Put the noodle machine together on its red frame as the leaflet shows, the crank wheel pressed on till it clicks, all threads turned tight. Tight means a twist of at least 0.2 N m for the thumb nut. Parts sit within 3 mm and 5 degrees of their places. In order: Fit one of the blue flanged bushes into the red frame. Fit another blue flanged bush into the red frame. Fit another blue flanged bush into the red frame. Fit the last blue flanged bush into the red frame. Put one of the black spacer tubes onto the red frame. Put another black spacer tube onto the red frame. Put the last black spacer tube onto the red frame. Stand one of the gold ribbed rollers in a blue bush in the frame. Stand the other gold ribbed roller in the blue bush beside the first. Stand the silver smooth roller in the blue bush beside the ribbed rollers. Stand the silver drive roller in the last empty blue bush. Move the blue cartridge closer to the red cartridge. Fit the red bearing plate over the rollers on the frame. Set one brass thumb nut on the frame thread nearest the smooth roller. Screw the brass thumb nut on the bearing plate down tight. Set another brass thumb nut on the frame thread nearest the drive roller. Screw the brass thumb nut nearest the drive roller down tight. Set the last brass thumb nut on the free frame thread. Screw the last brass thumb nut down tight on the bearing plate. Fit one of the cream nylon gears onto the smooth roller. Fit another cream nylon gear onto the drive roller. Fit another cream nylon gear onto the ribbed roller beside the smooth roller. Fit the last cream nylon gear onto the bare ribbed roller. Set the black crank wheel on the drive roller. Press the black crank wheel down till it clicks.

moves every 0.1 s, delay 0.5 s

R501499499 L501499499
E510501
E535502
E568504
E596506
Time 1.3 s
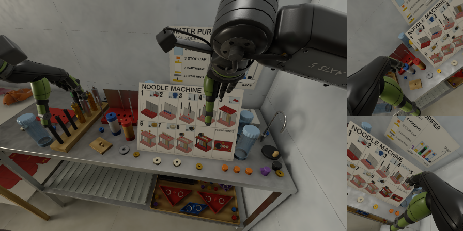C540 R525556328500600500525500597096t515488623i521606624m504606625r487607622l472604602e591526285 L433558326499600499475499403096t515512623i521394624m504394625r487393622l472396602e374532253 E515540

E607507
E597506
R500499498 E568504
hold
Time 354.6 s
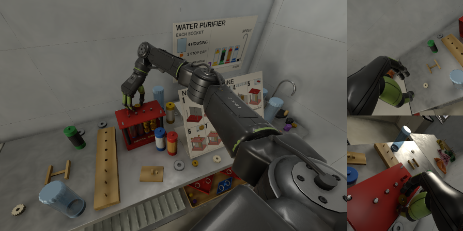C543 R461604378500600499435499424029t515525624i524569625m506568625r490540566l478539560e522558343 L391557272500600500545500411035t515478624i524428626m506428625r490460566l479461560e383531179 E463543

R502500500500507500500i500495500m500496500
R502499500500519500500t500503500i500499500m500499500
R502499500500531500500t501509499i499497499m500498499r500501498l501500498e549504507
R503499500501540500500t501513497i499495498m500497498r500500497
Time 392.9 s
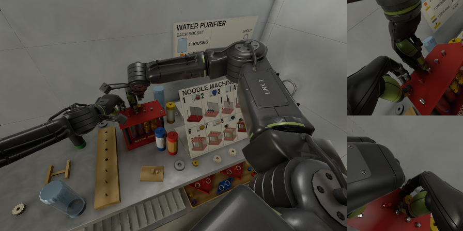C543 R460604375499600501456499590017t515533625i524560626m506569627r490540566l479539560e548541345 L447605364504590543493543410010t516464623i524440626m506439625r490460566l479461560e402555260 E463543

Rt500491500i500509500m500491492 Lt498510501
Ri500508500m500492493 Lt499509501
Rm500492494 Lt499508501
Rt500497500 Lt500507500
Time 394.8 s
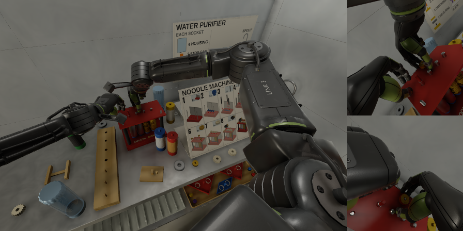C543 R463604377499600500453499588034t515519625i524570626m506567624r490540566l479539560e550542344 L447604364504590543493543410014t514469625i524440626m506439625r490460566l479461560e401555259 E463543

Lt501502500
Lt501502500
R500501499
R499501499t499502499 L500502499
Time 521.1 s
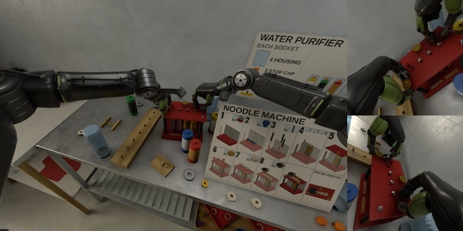C543 R530604377486598511423482561012t515533624i524560626m507561625r490540566l478539559e602557299 L491605367500600500474500403027t518474624i524432625m505432625r490460561l478460554e417543309 E501543

L500499500500465500500r500501501
L500499500499462500500e532496508
L500500499499461499500
L500500499500463500500
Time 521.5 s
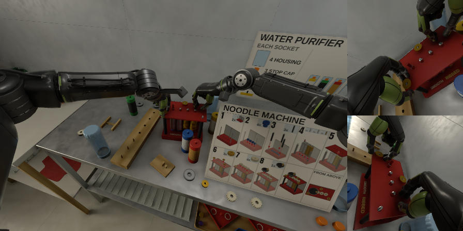C543 R530604377486598511423482561012t515533624i524560626m507561625r490540566l478539559e602557299 L491605367500600500480500402029t516475624i524431625m506432625r490459565l478460558e418543309 E501543

Rt498497502 L500500499500476500500
hold
hold
hold
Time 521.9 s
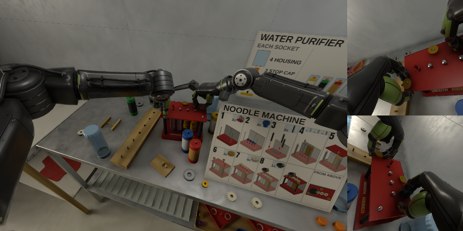C543 R530604376486598511423482561013t515533624i524560626m507561625r490540566l478539559e602557299 L491605367500600500528500404029t515475624i524431625m507432625r490460566l479460559e428542312 E501543

Rt497496500 L499500501t500495500i500505500m500505500
L499499502500501500500
Lt500495500i500505500m500505500
L499499500500502500500t500495500i500501500m500506500
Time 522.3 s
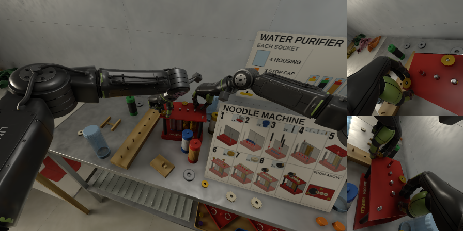C543 R530604376486598511423482561012t516534625i524560626m507561625r490540566l478539559e602557299 L491605367500600500560500420029t515475624i524431625m507432625r490460566l479460559e437543314 E501543

Rt498497501 L500500500500503500500t500492498i499504499m500504499
L500500500500505500500t502478492i498511496m499510495r500500497l500500498
L500500500500508500500t504467485i498517493m499515491
L500499500500510500500t503474490i498514495m499512494r500500497l501500497
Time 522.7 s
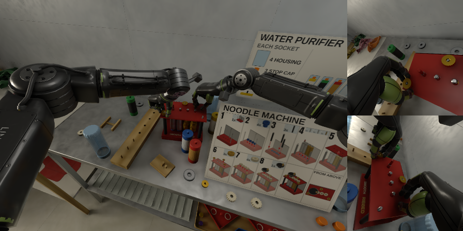C543 R530604376486598511423482561012t515533625i524560626m507561625r490540566l478539559e602557299 L491605367500600500560500420022t515472625i524435626m507435626r490460566l479460559e437543314 E501543

L499499500500513500500t502474490r500500497e490495498
L500499500501516500500t502471488i497515495m500513494r500500497l501499498
L500499500501517500500t502468485i498517494m500515493r500500497l500500498
L500498500500517500500t501465483i498519493m500516492r500500497l500500498
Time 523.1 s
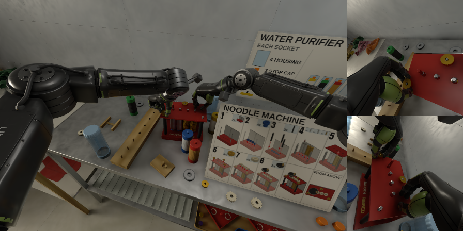C543 R530604376486598511423482561012t515533624i524560626m507561625r490540566l478539559e602557299 L491605367500600500556500417018t515469624i523436625m506437626r490460565l479460559e437543314 E501543

L501498501500518499500t499466483l500500498
Rt499497500 L502498501500517499500t497467484r500499497l500499498
L502498501500511500500m500513493l500499498
L503498501500505500500t494467483
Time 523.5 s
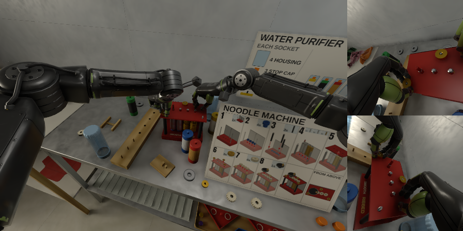C543 R530604377486598511423482561012t515533625i524560626m507561625r490540566l478539559e602557299 L491606367499600500540500408016t518468624i523437625m505439625r490460561l479460555e432542313 E501543

Lt492467484m500512494r499499499l500499499
hold
L503498500501502499500t491468484i497518493m500512494r500498499
Rt499498501 L503498500501507499500
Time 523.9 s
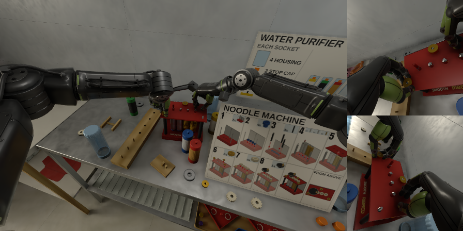C543 R530604377486598511423482561013t514533625i524560626m507561625r490540566l478539559e602557299 L490606367500600500516500401014t523467624i524437625m505441624r490460558l479460553e426542312 E501543

L503498500500512500500t490469485i497517493m500512494
Rt499499501 L502498500500514500500
Rt499499501 L501498500500514500500e492498497
L499498500500509500500t491469485m501516492
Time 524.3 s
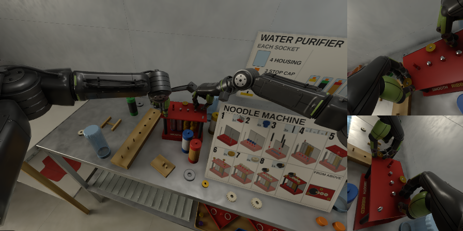C543 R530604377486598511423483561013t515532624i524560626m507561625r490540566l478539559e602557299 L490606367499600500513500401014t523468624i524437625m505441624r490459556l478458551e425543311 E501543

Lt492468484i497513495m501518491
hold
hold
Lt495483494i498506498m501509496
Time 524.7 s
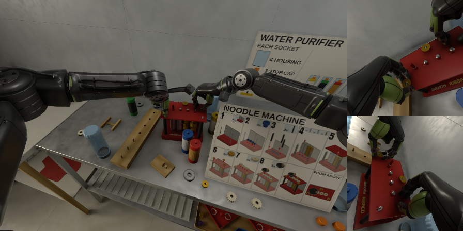C543 R530604376486598511423482561012t515533624i524560626m507561625r490540566l478539559e602557299 L491606367500600500499500400013t520467623i525439624m504438625r490457556l478458551e422543311 E501543

Lt501500500i500501500m501500500
Rt498497501 Lt500502500i500498500m500498500
Lt499504500i500497500m500496500
Lt497507500i500493500m500494500r500501502l500501501
Lt495508500i499492500m501494500r500503503l500500503
Lt495505501i499493501m501497500r500502506l500501503
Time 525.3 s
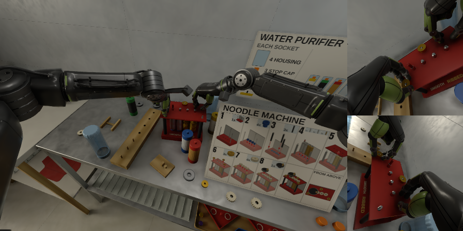C543 R530604376486598511423482561012t516534624i524560626m507561625r490540566l478539559e602557299 L491605367499600500492500400013t520467623i524440624m504438625r490457556l478458551e420542310 E501543

Lt497502501i499498501m501500500r500501504l501502506
Rt499497501 Lt498499500m501501500r500500503
Li500502500r500500502
Li500501500r500500502l500500502
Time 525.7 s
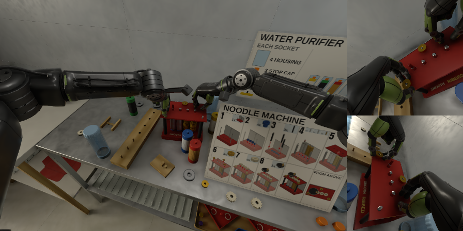C543 R530604376486598511423482561012t515534624i524560626m507561625r490540566l478539559e602557299 L491605367500600500491500400022t520472624i525436624m505433625r490458556l478458551e420542310 E501543

L499500500r500500502
Lr500500502
R499511498 Lt500503500i500498500m500498500r500500502
hold
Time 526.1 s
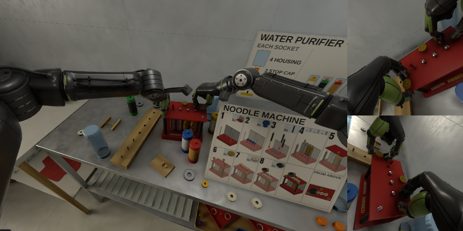C543 R530604376486598511423482561012t515534624i524560626m507561625r490540566l478539559e602557299 L491605367500600500491500400031t516476624i524430625m506431625r490460562l479461557e420542310 E501543

R499509498 L499499500
R499507499 L499498500
R499503499 L500495500
R499497498e500495500 L500491499e501498500
R499489498 L500485498e500494499
R499481498t499498501 L499480497e499490498
